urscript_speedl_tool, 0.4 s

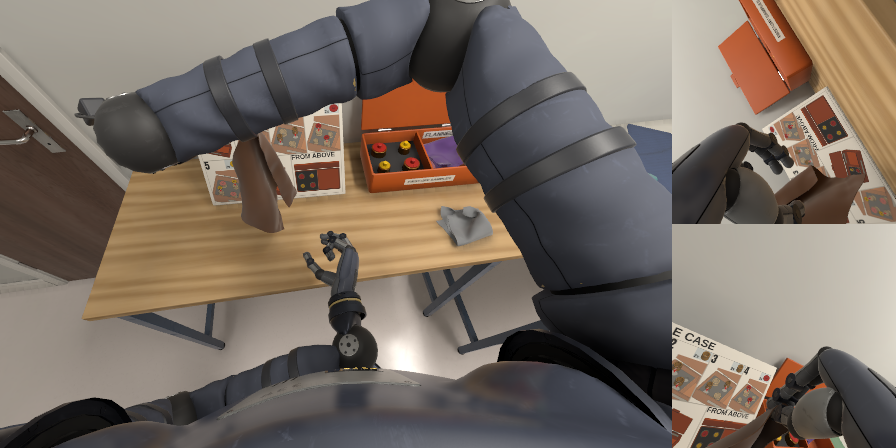R -147 294 389, 14 88 45, 26 -47 84, 0, tips 15 42 125, 25 48 125, 6 50 125, -10 43 56, -22 42 50. L -40 510 256, -73 18 66, -67 0 -74, 37, tips 15 -21 124, 24 -72 126, 6 -73 125, -10 -40 66, -21 -39 60. Base. Head -8 58. Camera 1525, 0 85 53, 100 0 0

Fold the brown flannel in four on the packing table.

speedl(in_tool([0.000, 0.000, 0.000, 0.00, 0.00, 0.00]), a=5) # right
rq_move(254) # right
set_thumb([0.000, 0.000, 0.000]) # right
set_index([0.000, 0.000, 0.000]) # right
set_middle([0.000, 0.000, 0.000]) # right
set_ring([0.000, 0.000, 0.000]) # right
set_little([0.000, 0.000, 0.000]) # right
speedl(in_tool([0.000, 0.000, 0.000, 0.00, 0.00, 0.00]), a=5) # left
rq_move(157) # left
set_thumb([0.000, 0.000, 0.000]) # left
set_index([0.000, 0.000, 0.000]) # left
set_middle([0.000, 0.000, 0.000]) # left
set_ring([0.000, 0.000, 0.000]) # left
set_little([0.000, 0.000, 0.000]) # left
set_base([0.000, 0.000, 0.000])
set_head([0.00, 0.00])
